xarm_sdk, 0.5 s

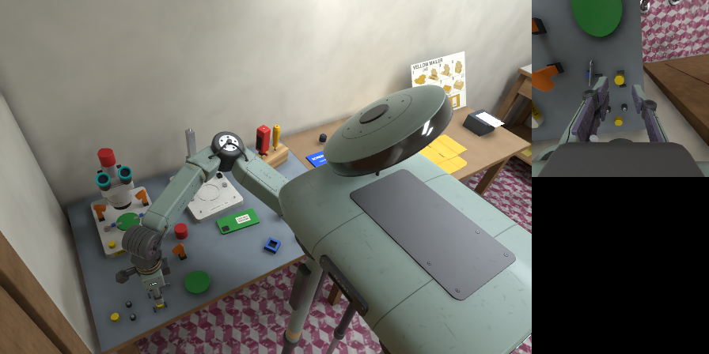R 360 450 84, 1 0 -100, -98 18 -1, 37. Base. Camera -194 498 1036, 59 -41 -69, -52 -85 6
arm.set_servo_cartesian([360.3, 449.7, 83.9, -179.7, -0.1, -100.6])
arm.set_gripper_position(264)
base.move(0.0, 0.0, 0.0)

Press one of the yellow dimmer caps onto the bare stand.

arm.set_servo_cartesian([363.1, 453.1, 33.8, -180.0, 0.0, -100.5])
base.move(-0.1, -0.2, 0.0)
